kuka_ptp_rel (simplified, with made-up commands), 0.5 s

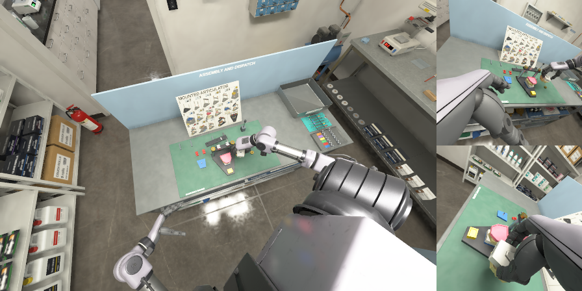R joints -28 40 110 56 -47 -37, 316 -374 142, 0 -1 -100, 77 64 -1, 43, tips 15 16 124, 23 73 125, 5 75 126, -12 43 56, -28 40 50. L joints -14 6 120 60 -90 8, 298 93 244, -50 -67 -55, -86 47 21, 96, tips 15 12 123, 26 -105 124, 5 -106 125, -16 -106 122, -40 -102 103. Torso joints 752. Base. Head -48 66. Camera 200 -44 962, 27 -30 -91, -74 -67 0

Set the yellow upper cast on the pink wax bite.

R: PTP_REL {A1 13.83, A2 -12.59, A3 -4.13, A4 -1.75, A5 -21.78, A6 -18.20}
R: GRIP(28.0)
R: SET_thumb({thumb_x 0.2, thumb_y 2.7, thumb_z -1.0})
R: SET_index({index_x 0.0, index_y -1.4, index_z 0.1})
R: SET_middle({middle_x 0.0, middle_y -1.1, middle_z -0.8})
L: PTP_REL {A1 0.00, A2 -0.11, A3 -0.03, A4 -0.07, A5 -0.03, A6 -0.05}
